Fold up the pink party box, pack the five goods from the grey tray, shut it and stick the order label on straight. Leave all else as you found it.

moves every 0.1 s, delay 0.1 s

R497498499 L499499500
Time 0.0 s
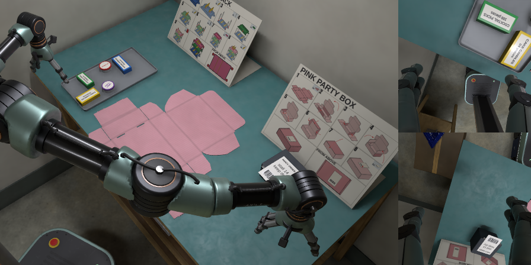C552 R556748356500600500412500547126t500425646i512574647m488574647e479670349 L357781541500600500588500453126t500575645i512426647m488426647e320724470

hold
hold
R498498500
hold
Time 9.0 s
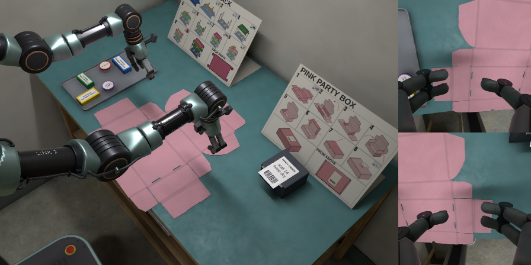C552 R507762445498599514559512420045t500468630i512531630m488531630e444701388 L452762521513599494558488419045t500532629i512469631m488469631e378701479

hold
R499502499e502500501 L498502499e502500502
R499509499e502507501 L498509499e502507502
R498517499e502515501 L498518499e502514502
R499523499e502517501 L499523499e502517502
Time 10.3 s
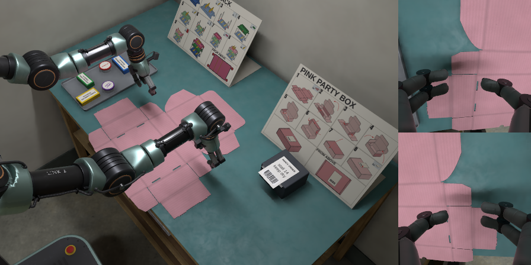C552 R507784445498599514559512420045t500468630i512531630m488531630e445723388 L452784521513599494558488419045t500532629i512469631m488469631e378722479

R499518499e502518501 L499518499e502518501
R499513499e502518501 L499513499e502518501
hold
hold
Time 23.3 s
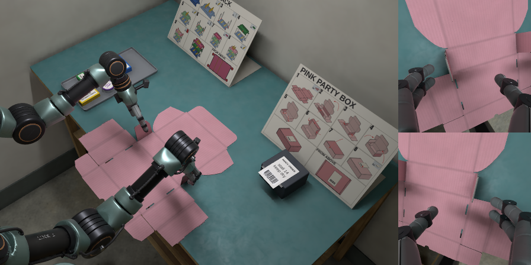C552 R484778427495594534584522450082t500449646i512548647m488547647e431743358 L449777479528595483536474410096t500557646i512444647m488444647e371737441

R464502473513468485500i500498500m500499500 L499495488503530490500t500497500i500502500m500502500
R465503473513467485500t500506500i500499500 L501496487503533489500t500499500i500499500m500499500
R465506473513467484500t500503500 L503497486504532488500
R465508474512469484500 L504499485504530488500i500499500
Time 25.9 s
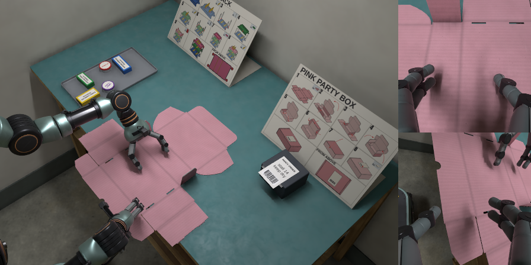C552 R443797399498573568577458547077t500452646i512546647m488546647e381761310 L459800456543581459424507435095t500556646i512444647m488444647e369742435

R499507500500499500500 L497505500500499500500
R499515501 L495511501
R501522503500498500500 L494515502500498500500
R503524505t500503500i500498500m500498500 L495513502
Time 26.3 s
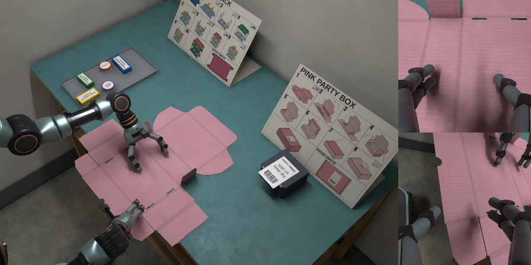C552 R443801399498573568577458548077t500452646i512546647m488546647e382761310 L459803456543581459425507434095t500557646i512444647m488444647e369742435

R508515510500499500500t500504500i500497500m500497500 L495512501
R512502514500499501500t500502500i500499500m500499500 L495512500
R509487515501499502500t500505500i500496500m500496500 Lm500501500
R503476514501499503500t500511499i500492499m500492499
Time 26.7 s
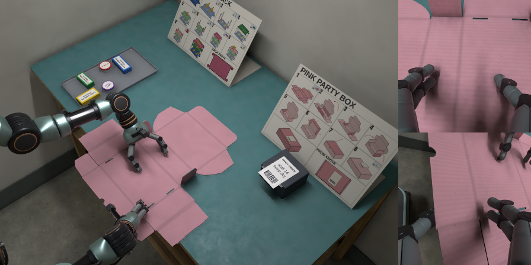C552 R446805403495573568576459550076t500451645i512544647m488544647e387762314 L458803456544580459426506433095t500556645i512444647m488443646e369741436

R499471519503498506500t500519498i500488499m500488499
R498471526504497509500t500517499i500492499m500492499 Lt500501500
R501475531503497510500t500515499i500494500m500495500 L496512500m500503500
R505479532502498508500t500500501i500504501m500503501
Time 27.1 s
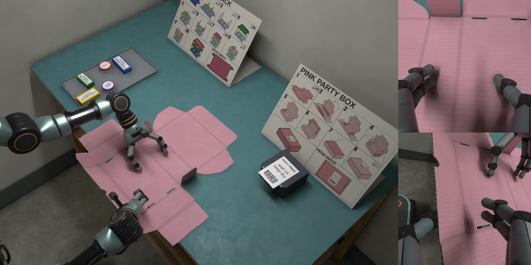C552 R445796409486570570578464552054t500463645i512534646m488534646e391763318 L458803456543580459426506433095t500556645i512444647m488443646e369741437

R512483531501499505500t500498501m500504501 Lm500503501
R518487529
R522494526 Lm500503501
R522502524t500506500
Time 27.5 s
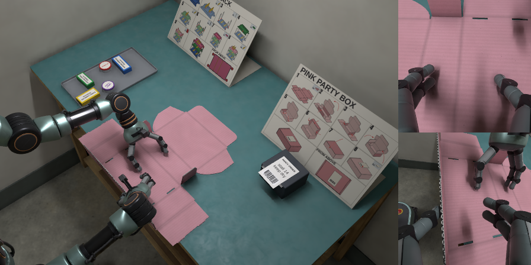C552 R451791421480569570579469553064t500456646i512538647m488537647e402762331 L459803456544580459426506433096t500557645i512444647m488444646e369741436

R521509522t500507500 Lt500501501
R519514520t500508500
R516518517t500509500
R511516511t500510500 Lm500504501
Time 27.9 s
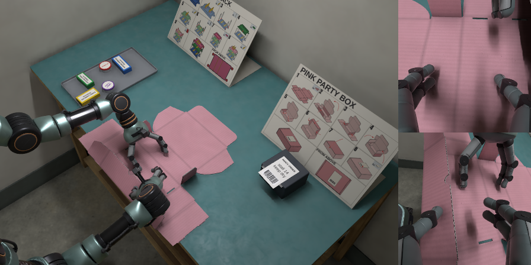C552 R458794428479568570579470553066t500454645i512538647m488537647e409760336 L458803456544580459426506433095t500556645i512444647m488444646e369741437

R502505503t500515500
R494492495t500518500
R487481485500501497500t500518500 Lt500505500
R483473476498500498500t500507500i500499500 Lm500499501
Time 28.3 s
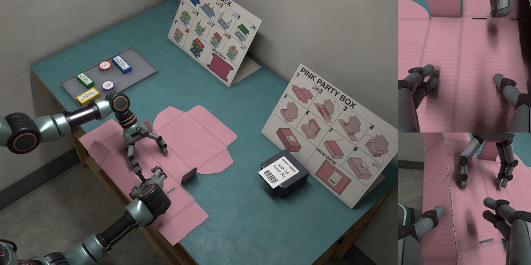C552 R456791426479569569579471553056t500464646i512538647m488537647e408760335 L459803457544580459426506433093t500557646i512444647m488449647e369742436

R483471467495499500500t500500499 Lm500496501
R487474464492498501500t500497500 Lm500495500
R490484457491497501500t500497500 Lm500495500
R492496453491497501500 Lm500494500
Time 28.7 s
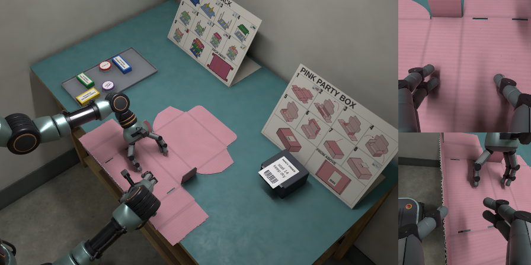C552 R451782411477575562578476558056t500464646i512537647m488537647e405762327 L458803457544580459426506433093t500556646i512444647m488449647e369742436

R494504449491498501500t500498500 Lm500493500
R495507449491498501500 Lt500502500m500492500
R495509449491497501500 Lm500491500
R495509452491497500500 Lm500491499
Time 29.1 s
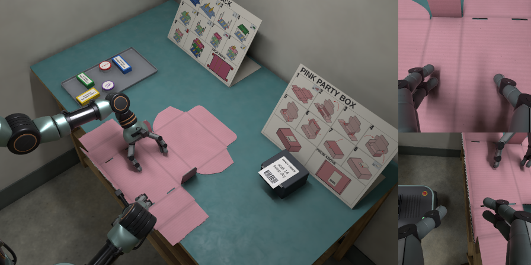C552 R448784389475582551577485562058t500462646i512537647m488537647e409762307 L458803456544580459426506433094t500556646i512444647m488446647e369742436

R496507461493498500500 Lt500503500
R496505472495499500500
R498502485497499500500
Lm500499500
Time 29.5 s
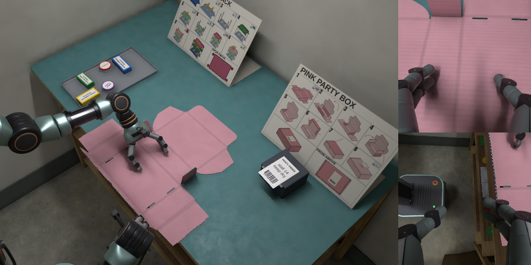C552 R447787376474586544575489565058t500462646i512537647m488537647e411759295 L459803456543580459426506433096t500556646i512444647m488441646e369741437

hold
R499500501 Lm500501500
R499502501 Lt500500501i500501500
R500508503 Lt500495501i500504501m500505501
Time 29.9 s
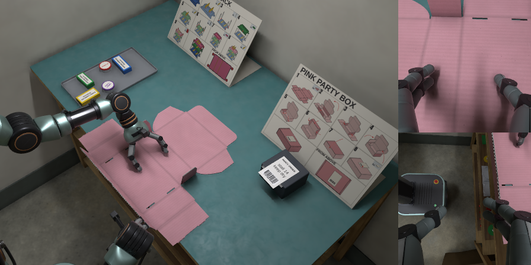C552 R447787376474586544575489565058t500462646i512537647m488537647e411758293 L459803457543580459426505433097t500557646i512444647m488441646e369741437

R502517506501500499500 Lt500490501i500507501m500508502
R504527509502499497500 Lt500488500i500508500m500510501
R506533512503499497500
R511526517502500497500 Lt500491501i500502500
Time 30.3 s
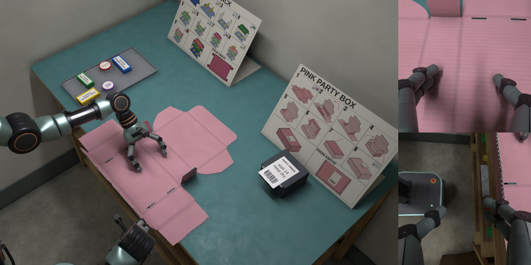C552 R448797379476585546574486566058t500462646i512537647m488537647e407760298 L458803456543580459426506433090t500554645i512452647m488442646e369741436

R516513521 Lt500494501i500498500m500509501
R519500523501500499500 Lt500497501i500496500m500506501
R520493525 Lt500498501i500496500m500505501
R513491528i500501500 Lt500499501i500496500m500503501
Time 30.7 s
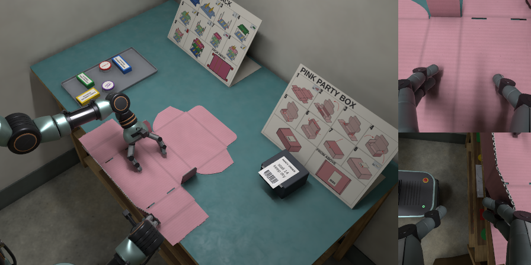C552 R455799388477585547574484565057t500462646i512535647m488537647e410761308 L458803456544580459426506433091t500555645i512449647m488444646e369741436

R503491532t500501500i500501500m500499500
R492494531 Lt500499500m500502500
R487496529t500503500i500498500m500496500 Lt500499500i500498499m500501500
R488498522t500505500i500497500
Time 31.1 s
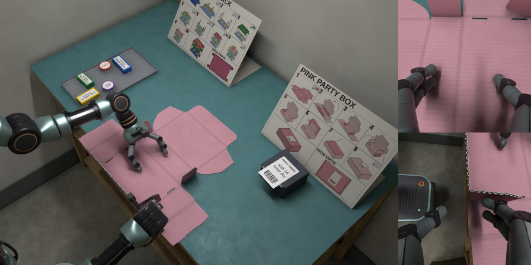C552 R455797399477585547574484565056t500463646i512535646m488537647e410762320 L459803456544580459426506433093t500556645i512447647m488445646e369741436

R491499515t500510498i500493499m500493499
R494500509t500515497i500488498m500489498 Lt500500501i500499500
R495500507i500489498m500490498
R495500507t500502500i500496500m500497500
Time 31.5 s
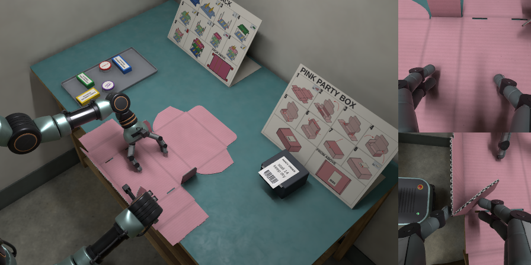C552 R452797404477585547574483565035t500475644i512527645m488527645e405762327 L459803456544580459426506433094t500556645i512446646m488445646e369741436

R496500507t500495502i500502501m500503501
R496500506t500495501i500503501
R496501505t500496500 Lm500500501
R496501504t500498500i500501500
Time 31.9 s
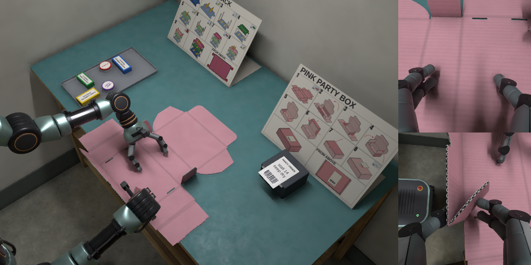C552 R450797407477585547574483565038t500472644i512527646m488528646e403762331 L459803456544580459426506433094t500556645i512445647m488445646e369741436

R496501504
R496501505t500504500i500496500m500496500
R497501505501500501500i500496500
R497501504
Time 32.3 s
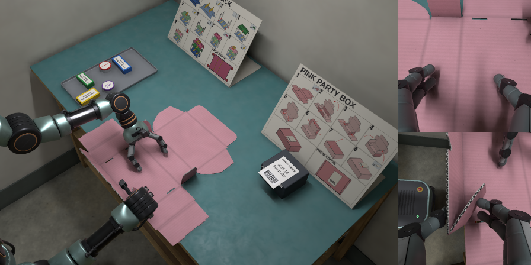C552 R448797409477585547574484565036t500473644i512526646m488527646e401762332 L458803456544580459426506433094t500556646i512445647m488445647e369741436

R497501502t500503500i500497500m500497500
R497501502501500501500t500503500i500497500m500497500
R497500503t500503500i500497500
R497501503501499501500t500503500i500496500m500497500
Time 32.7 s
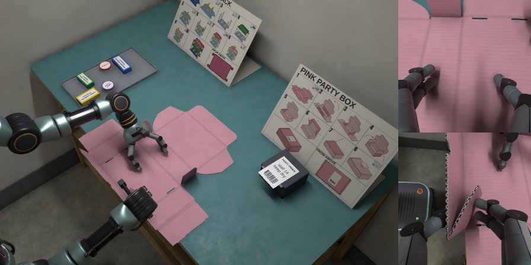C552 R447797409476584549574483565028t500477644i512522646m488523646e401762332 L458803456544580459426506433094t500556646i512445647m488445647e369741436

R497501503501499501500t500504499i500495499m500496499
Rt500505499i500495499m500496499
R499498500t500505499i500496499m500496499
R499488496
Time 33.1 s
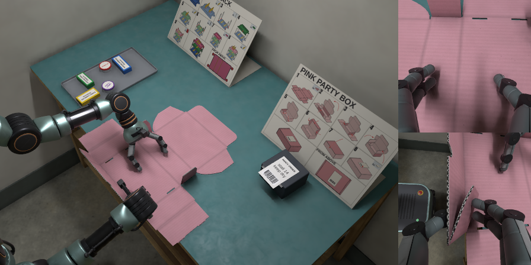C552 R446798410475583549574484565020t500481644i512518645m488519645e400762332 L458803456544580459426506433094t500556646i512445647m488445647e369741436

R499477490499500499500
R503471485t500500499i500499500m500501500
R508471481499501498500t500499500i500501500
R514474478499502494500t500497500i500502500m500503500
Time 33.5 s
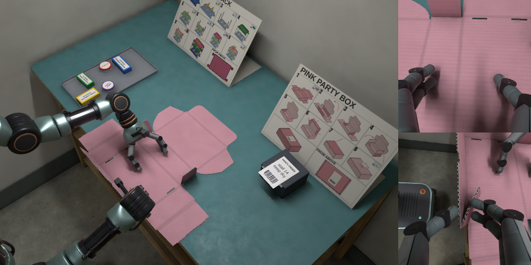C552 R447788405476584549574483565019t500482643i512517645m488518645e401762330 L458803456544580459426506433094t500556646i512445647m488445647e369741436

R517481475499504489500t500491501i500509501m500508501
R521490473499507482500t500488501i500512501m500511501
R525498472500509476500t500490501m500510501
R529509474499508475500t500494501
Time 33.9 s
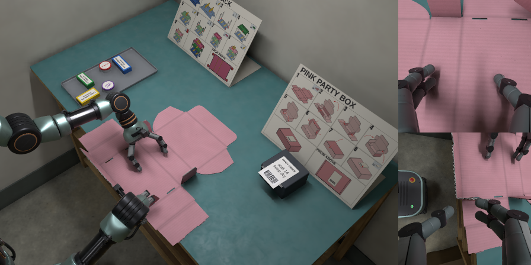C552 R455782394497587549574469560037t500472644i512526646m488526646e403763321 L458803456544580459426506433094t500556646i512445647m488445647e369741436

R531518478497506476500i500503501
R533526482496504479500i500502500
R534530484496503481500
R529527487497502484500t500499500
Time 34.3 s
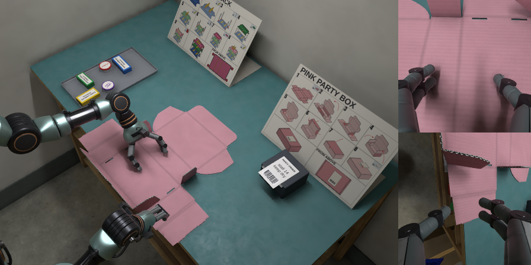C552 R471791384531584544563447556045t500469645i512531646m488530646e395763308 L458803456544580459426506433094t500556646i512445647m488445647e369741436

R520520491498502488500
R510511496498501494500
hold
R500500501500500499500
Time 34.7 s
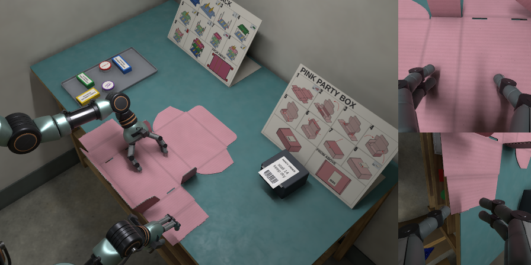C552 R477797382540581542558442557046t500468645i512531646m488530646e394762306 L458803456544580459426506433094t500556646i512445647m488445647e369741436

hold
hold
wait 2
R501500501
R501501502
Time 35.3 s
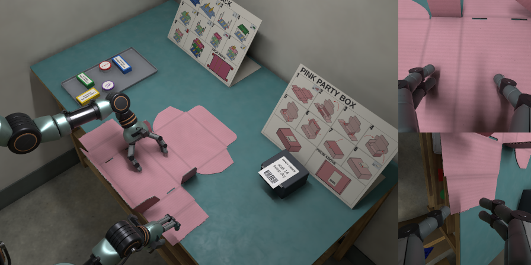C552 R477797382541581542558441556046t500468645i512531646m488530646e394762306 L458803456544580459426506433094t500556646i512445647m488445647e369741436

hold
R500500501
hold
hold
R501507501
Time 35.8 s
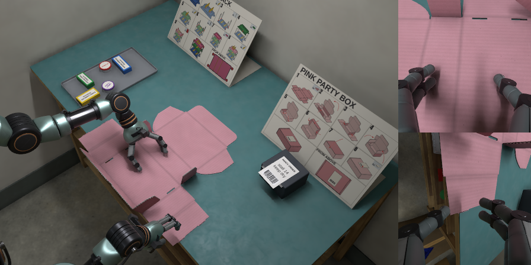C552 R477797382541581542558441556046t500468645i512531646m488530646e394762306 L458803456544580459426506433094t500556646i512445647m488445647e369741436

R502515501
R504522504
R507522507
R512512511
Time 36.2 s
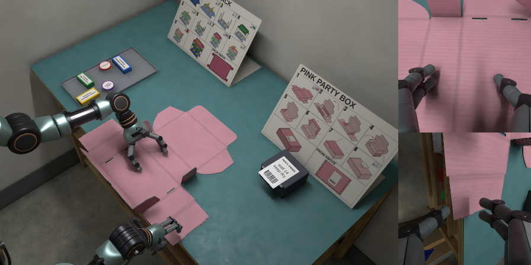C552 R479805383541581542558441556046t500468645i512531646m488530646e395762307 L458803456544580459426506433094t500556646i512445647m488445647e369741436

R514497514
R509481512499499499500
R503470509499497499500
R497462509500495500500
